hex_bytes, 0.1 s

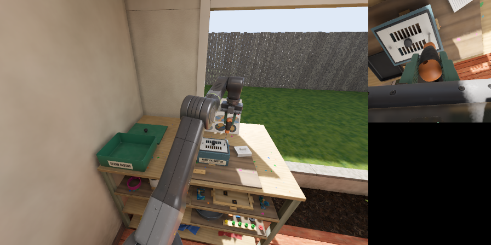R 264 432 718, 0 100 -1, 91 -1 -40, 33. Camera 1577, 0 52 86, 100 0 0

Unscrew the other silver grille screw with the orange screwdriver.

7FD7F27FF803807535C9D
